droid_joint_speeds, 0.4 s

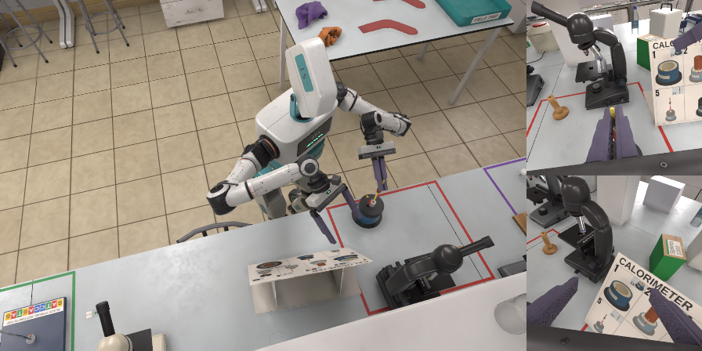R joints 140 58 -101 120 -93 82 62, 496 -241 316, 73 0 -68, 0 -100 0, 122. L joints 73 24 -44 129 -130 97 47, 482 11 262, 72 -46 -53, -54 -84 0, 5. Torso joints 348. Base. Camera 685 -760 1449, -40 35 -85, 69 73 -3

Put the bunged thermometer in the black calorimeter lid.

[0.00, 0.00, 0.00, 0.00, 0.00, 0.00, 0.00, 0.04, -0.08, 0.03, -0.04, 0.05, -0.07, -0.05, 0.01, 1.00, 0.000, 0.000, 0.000, 0.000]
